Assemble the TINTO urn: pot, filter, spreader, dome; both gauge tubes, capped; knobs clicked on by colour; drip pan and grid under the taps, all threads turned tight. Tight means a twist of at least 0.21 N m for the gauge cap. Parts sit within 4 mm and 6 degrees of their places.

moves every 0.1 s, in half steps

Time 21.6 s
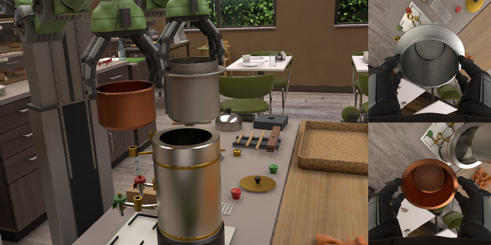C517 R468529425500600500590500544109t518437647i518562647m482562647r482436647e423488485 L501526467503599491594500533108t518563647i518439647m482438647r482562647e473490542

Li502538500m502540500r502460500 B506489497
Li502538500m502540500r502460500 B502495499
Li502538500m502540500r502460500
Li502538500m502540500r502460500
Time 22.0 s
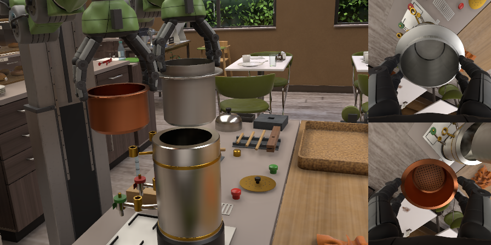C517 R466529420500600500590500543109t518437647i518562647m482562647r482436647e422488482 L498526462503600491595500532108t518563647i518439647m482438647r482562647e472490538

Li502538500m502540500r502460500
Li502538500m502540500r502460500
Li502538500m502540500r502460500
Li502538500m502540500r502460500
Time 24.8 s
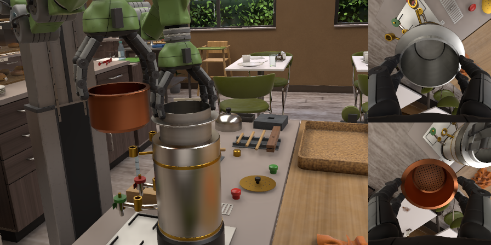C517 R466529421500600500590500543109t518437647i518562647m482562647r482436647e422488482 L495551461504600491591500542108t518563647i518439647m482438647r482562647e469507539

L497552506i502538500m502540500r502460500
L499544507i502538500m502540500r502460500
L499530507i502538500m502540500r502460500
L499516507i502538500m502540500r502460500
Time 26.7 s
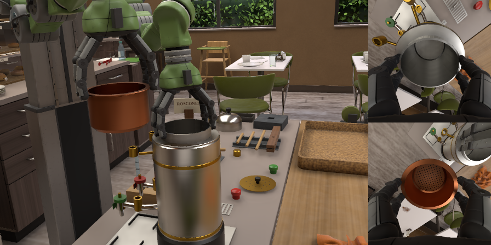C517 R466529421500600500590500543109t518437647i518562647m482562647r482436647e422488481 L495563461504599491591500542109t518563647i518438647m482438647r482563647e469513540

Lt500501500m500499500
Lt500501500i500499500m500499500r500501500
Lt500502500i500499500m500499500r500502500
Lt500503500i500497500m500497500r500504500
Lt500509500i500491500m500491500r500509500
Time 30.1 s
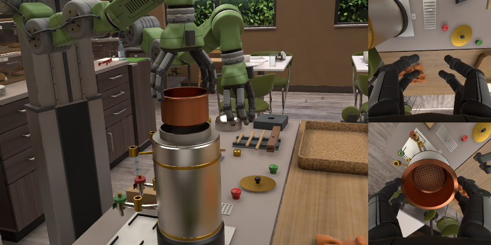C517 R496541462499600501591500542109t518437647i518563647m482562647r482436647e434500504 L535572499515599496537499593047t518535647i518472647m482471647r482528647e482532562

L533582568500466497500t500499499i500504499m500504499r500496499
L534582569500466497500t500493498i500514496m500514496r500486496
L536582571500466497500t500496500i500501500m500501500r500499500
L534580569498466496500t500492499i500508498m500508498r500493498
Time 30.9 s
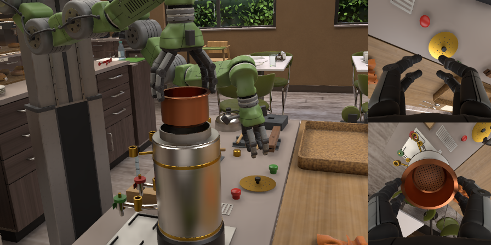C517 R496541462500600501591500542109t518437647i518563647m482562647r482436647e434500504 L549605526518598503491499600032t518525646i518477646m482476646r482523646e483547579

L533580568498466496500
L532576565500468497500
L530572562500470497500
L522554547500476497500
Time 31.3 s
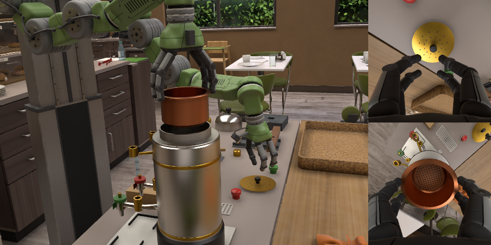C517 R496541462500600501591500542109t518437647i518563647m482562647r482436647e434500504 L558624541518598507465499594033t518525647i518475647m482475646r482525647e486548583

L514536532500484497500
L508514515500492497500
L499504507
hold
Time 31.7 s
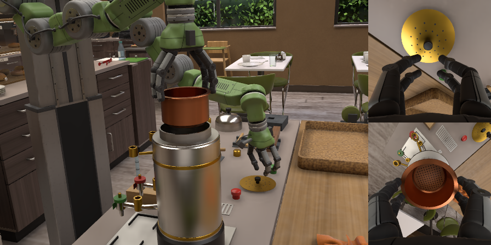C517 R496541462500600501591500542109t518437647i518563647m482562647r482436647e434500504 L560629546518598509458500591033t518525647i518475647m482475646r482525647e487548584

hold
hold
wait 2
R494496500 L497498497
hold
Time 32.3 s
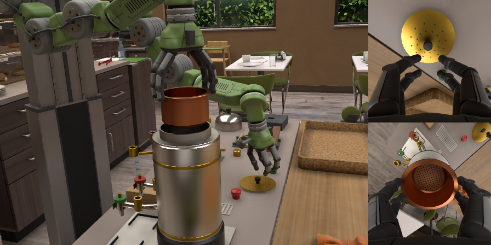C517 R496541462500600501591500542109t518437647i518563647m482562647r482436647e434500504 L560629545519598509458500591033t518525647i518475647m482475646r482525647e487548584

R494498500
hold
hold
R494508500
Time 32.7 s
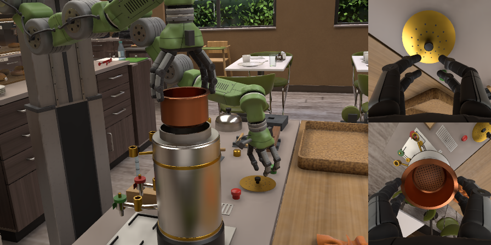C517 R495541461500600501591500542109t518437647i518563647m482562647r482436647e434500504 L560629545519598509458500591033t518525647i518475647m482475646r482525647e487548584

R496524499500502500500
R496544499
R494558500
R494564500
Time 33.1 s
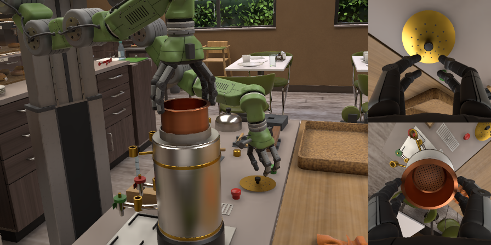C517 R495550461499600501591500541109t518437647i518563647m482562647r482436647e434507504 L560629545519598509458500591033t518525647i518475647m482475646r482525647e487548584

R496560502
R496544502
R497526503
R496508502
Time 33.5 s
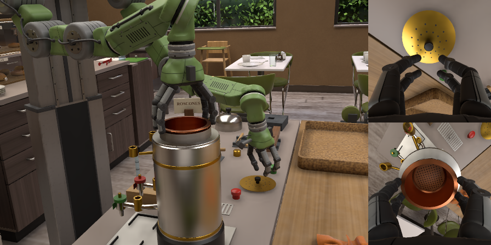C517 R495560461499600501591500541109t518437647i518563647m482562647r482436647e433514504 L560629545519598509458500591033t518525647i518475647m482475646r482525647e487548584

hold
R496498502i501487501m501485502r501516502
hold
R496500502t500506501i500490501m500488502r500512502
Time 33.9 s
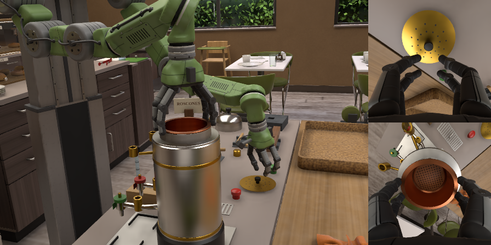C517 R495560461500600501591500541109t518437647i518563647m482562647r482436647e433514504 L560629545519598509458500591033t518525647i518475647m482475646r482525647e487548584

Rt500502500i500497501m500496501r500504501
Rt500499500i500500501m500501500r500499500
Rt500499500i500501501m500501500r500499500
Rt500498500i500501500m500501500r500498500
Rt500498500i500502500m500502500r500498500
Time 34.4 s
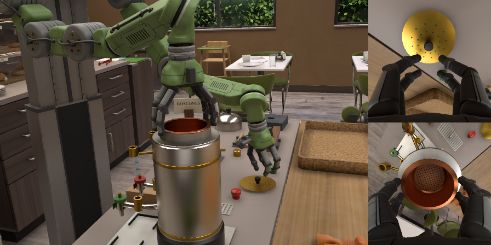C517 R495560461500600501591500541114t519435647i518565647m482564647r482434647e433514504 L560629545519598509458500591033t518525647i518475647m482475646r482525647e488548584

Rt500494500i500506500m500506500r500495500
Rt500492500i500508500m500508500r500493500
Rm500507500
hold
R497496500i500501500m500501500
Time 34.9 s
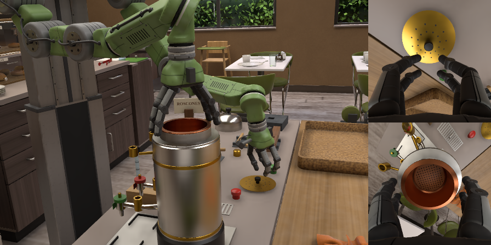C517 R495560461500600501591500541126t519426647i518574647m482574647r482426647e433514504 L560629545519598509458500591033t518525647i518475647m482475646r482525647e488548584

R497486500
R496474502
R496466502
R496468502
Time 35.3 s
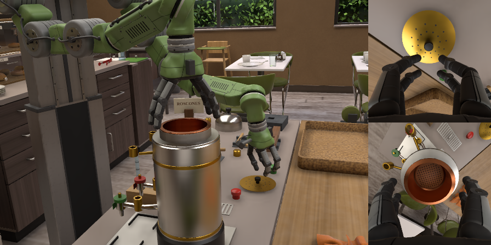C517 R495556461500600501591500541126t519426647i518574647m482574647r482426647e433512504 L560629545519598509458500591033t518525647i518475647m482475646r482525647e488548584

R497480500
R497492503
L497498500
hold
Rt500503500i500497500m500497500r500503500 L497496500
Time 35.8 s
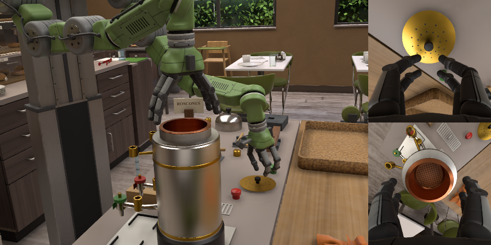C517 R495554461500600501591500541126t519426647i518574647m482574647r482426647e434510504 L560629545519598509458500591033t518525647i518475647m482475646r482525647e488548584

Rt500508500i500491500m500492500r500508500 L496490499
Rt500511499i500489499m500489499r500511499 L493486499
Rt500510499i500490499m500490499r500511499 L487488493
Rt500507499i500490499m500490499r500511499 L483494489500502500500
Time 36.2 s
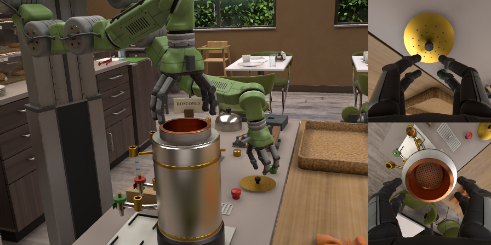C517 R495554461500600501591500541108t519438647i518562647m482562647r482438647e434510504 L559628544519598509458500591033t518525647i518475647m482475646r482525647e486548584

Rt500506500i500488500m500488500r500512500 L484504491
Rt500505500i500488500m500488500r500513500 L490508493
Rt500506500i500487500m500487500r500513500 L491510498
Rt500507500i500488500m500488500r500513500
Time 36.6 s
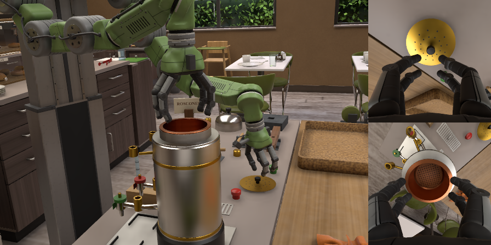C517 R495554462499600501591500541086t519446646i518548646m482547646r482454646e434510504 L558628543519598508458501591033t518525647i518475647m482475646r482525647e486548583

R496500496t500508500i500488500m500488500r500512500
Rt500509500i500488500m500488500r500512500
Rt500509500i500488500m500488500r500511500
Rt500509500i500495500m500495500r500505500
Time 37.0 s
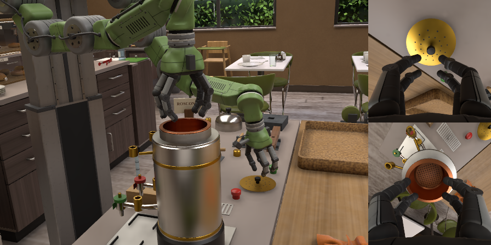C517 R495554462500600501591500541060t519457647i518533647m482533647r482468646e434510504 L558629543519598508458501591033t518525647i518475647m482475646r482525647e486548583

R496500496t500511500i500495500m500495500r500504500
R494500495t500512500
Rt500501499i500495499m500495499r500505499
Rt500501500i500499500m500499500r500501500
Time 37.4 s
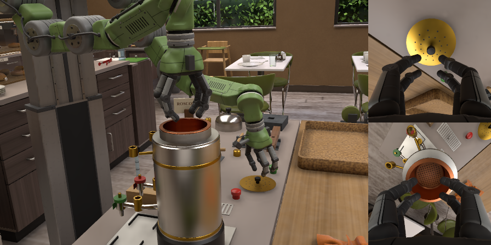C517 R495554461500600501591500541044t519467646i518527646m482527646r482473646e434510503 L558629542519598508458501591033t518525647i518475647m482475646r482525647e486548583

R497500497t500501500
Rt500506499i500496499m500496499r500504499
Rt500501500i500501500m500501500r500499500
Ri500499500m500499500r500500501 L490512502
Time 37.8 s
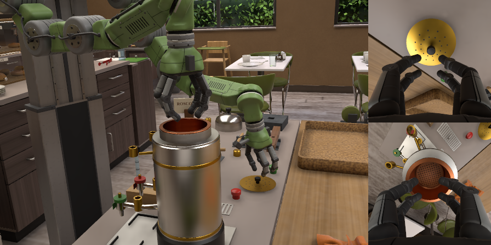C517 R495554461499600501591500541039t519471646i518526646m482526646r482475646e434510503 L558628542519598508458501591033t518525647i518475647m482475646r482525647e486548583

Rt500503500i500495499m500495499r500504499 L490524502
Rt500501500i500501500m500501500r500499500 L489536503
Rt500502500i500499500m500499500r500501500 L497498497500500500500
Rt500505499i500495499m500495499r500505499
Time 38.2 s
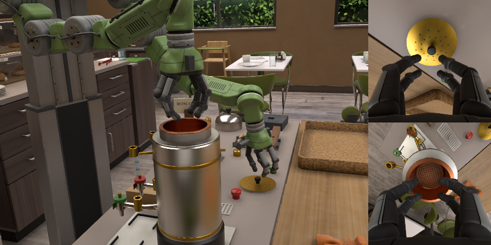C517 R495554461500600501591500541037t519472646i518525646m482525646r482475646e434510503 L558629542520598508458501591033t518525647i518475647m482475646r482525647e486548583

Rt500509498i500489497m500489497r500512497
Rt500508498i500490497m500490497 L497502500
Rt500506499
Ri500498500 L500496500
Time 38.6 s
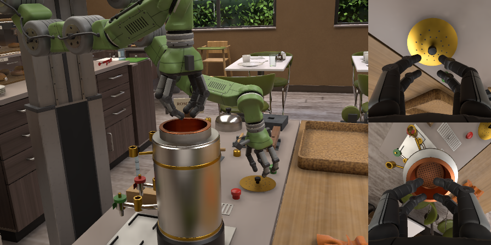C517 R495554461500600501591500541017t518481644i518515643m482515643r482486643e434510503 L558629542520598508458501591033t518525647i518475647m482475646r482525647e487548582

Rt500501500m500499500 L503490503
L504484504
L505484507
L502488507
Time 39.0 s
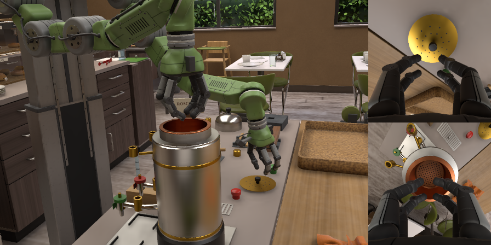C517 R495554460500600501591500541017t518482644i518515643m482514643r482486643e434510503 L560627542519598508459501591033t518525647i518475647m482475646r482525647e487548583

hold
hold
hold
Rt500493502i500510503m500511503r500489503
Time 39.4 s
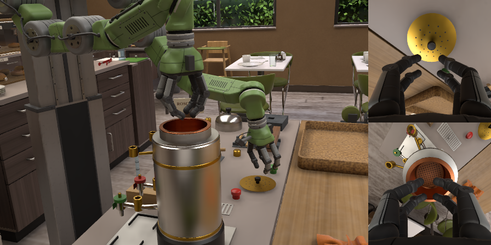C517 R495554461500600501591500541017t518482644i518515643m482514643r482486643e434510503 L560626543519598508458501591033t518525647i518475647m482475646r482525647e487548583

Rt500490502i500513503m500514503r500486503 L497498500
Rt500492502m500512503r500488503
Ri500506501
R496496502i500499500m500500501r500500501 L497494503
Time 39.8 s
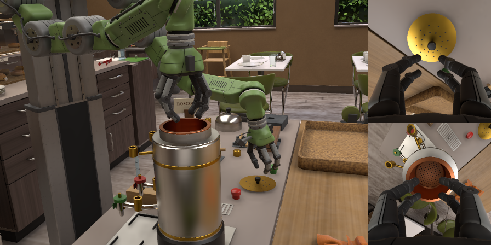C517 R495554460500600501591500541039t519472647i518527646m482527647r482473647e434510503 L560626543519598508458501591033t518525647i518475647m482475646r482525647e487548583

R496490502t500504499i500493499m500493499r500507499 L499482501
R496484502t500503500i500498500m500498500r500502500 L499466501
R496480502t500504500i500496500m500495499r500505499 L497440500
R496482502t500500501i500502500m500502500r500498500 L496424507500504500500
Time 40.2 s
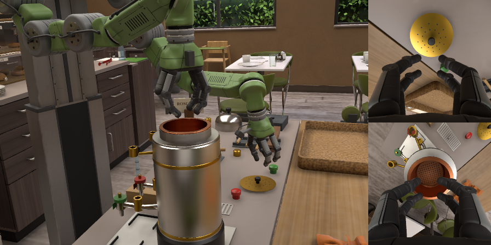C517 R495551460500600501591500541031t519476646i518523646m482523646r482477646e434508503 L560620543520598508458501591033t518525647i518475647m482475646r482525647e485549584

Ri500502500 L490426526500514500500
R496496502t500499500 L484442547500524500500
L477466563501532501500
L473484568501536501500
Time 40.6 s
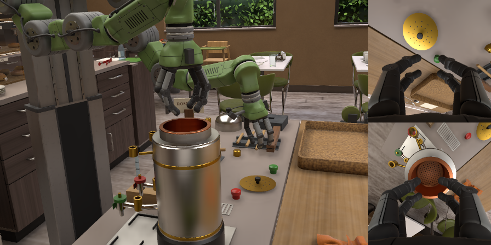C517 R495550460500600501591500541033t519475647i518525646m482525646r482475646e434508503 L557608551521598504473502596033t518525647i518475647m482475646r482525647e480553591

L466494567501538501500
L460500561501538501500
L453504554503538500500
L445508550501538499500
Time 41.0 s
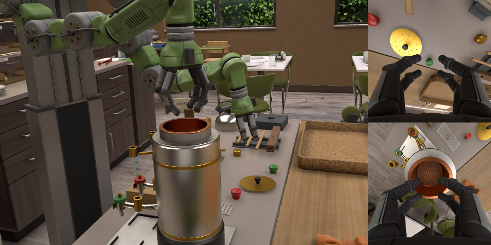C517 R495550461499600501591500541033t519475647i518525646m482525646r482475646e434508503 L549607564521598499501501600033t518525647i518475647m482475646r482525647e469559601

L443510548500538500500
L441510549501538501500
L443510548501536501500
L448510542500534500500
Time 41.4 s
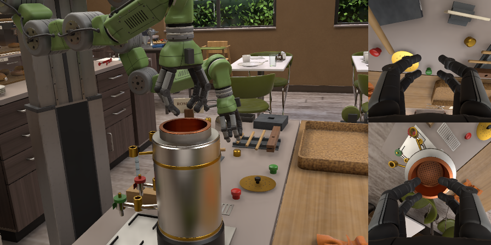C517 R495550461500600501591500541033t519475647i518525646m482525646r482475646e434508503 L536610575520598493531501595033t518525647i518475647m482475646r482525647e456562610

L460508531500526500500
L475504521501516501500
L488500510
hold
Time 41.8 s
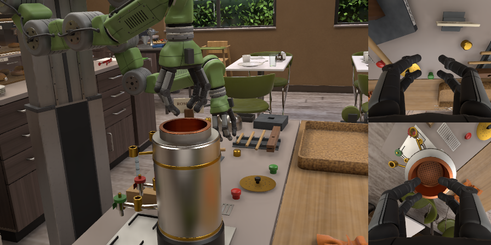C517 R495550460500600501591500541033t519475647i518525646m482525646r482475646e434508503 L532611579519598491541501591033t518525647i518475647m482475646r482525647e450563613

hold
hold
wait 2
R497496503
R499496504
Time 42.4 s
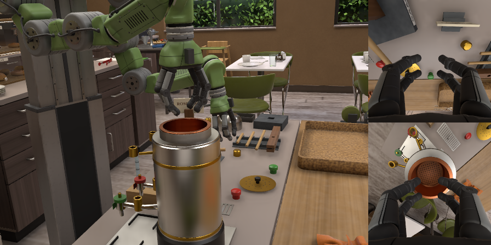C517 R495550461500600501591500541033t519475647i518525646m482525646r482475646e434508503 L532611579518598491540501591033t518525647i518475647m482475646r482525647e450563613

hold
hold
hold
B500503502
B500509507
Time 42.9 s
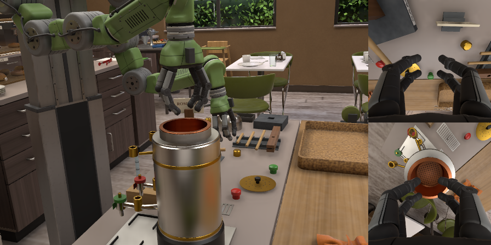C517 R495550461500600501591500541033t519475647i518525646m482525646r482475646e434507504 L532611579518598491540500592033t518525647i518475647m482475646r482525647e450563613

L499500501 B500519515
B499529523
B499539530
B499547535
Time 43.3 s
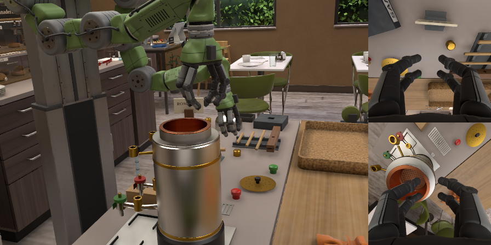C517 R510550475500600501588499547034t519475647i518525646m482525646r482475646e447507514 L540610595519598493535500594033t518525647i518475647m482475646r482525647e456563624

B498553540
B497557544
B497559546
B498560547
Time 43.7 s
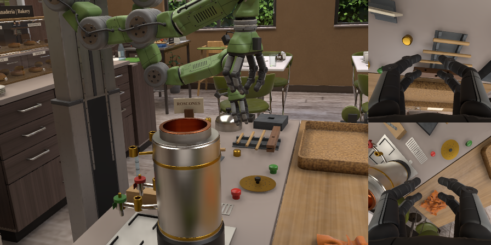C517 R540550508499600501582500557034t519475647i518525646m482525646r482475646e472507539 L554611631520598495523500597033t518525647i518475647m482475646r482525647e467563649

B497559547
B497557545
B498554542
R493498499 B499549538
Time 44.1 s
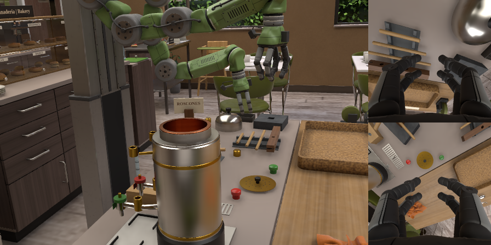C517 R563550542499600501575500567034t519475647i518525646m482525646r482475646e495507567 L563611665520598497511501599033t518525647i518475647m482475646r482525647e475563676

L497498497501500499500 B498542533
B499533526
B499524519
B500515511
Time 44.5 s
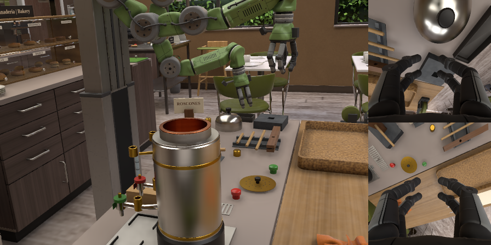C517 R578550570499600500568501573034t519475647i518525646m482525646r482475646e506508586 L567611693520598499502501600033t518525647i518475647m482475646r482525647e478563693

hold
hold
hold
hold
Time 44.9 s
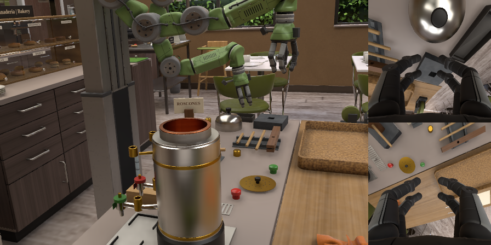C517 R580550573499600501567500574034t519475647i518525646m482525646r482475646e507508588 L567611696521598500501500600033t518525647i518475647m482475646r482525647e478563695

hold
hold
hold
L497498500
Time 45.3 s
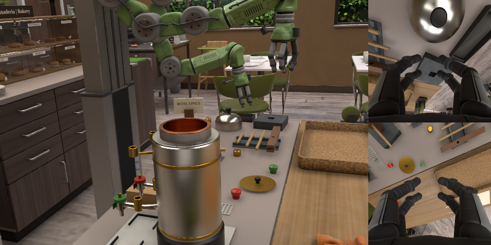C517 R580550574499600501567500574034t519475647i518525646m482525646r482475646e507508588 L567611696521598500501500600033t518525647i518475647m482475646r482525647e478563695

hold
hold
L489492500500506500500t500501500i500499500m500499500r500501500
L477486501500512500500t500503500i500497500m500497500r500503500
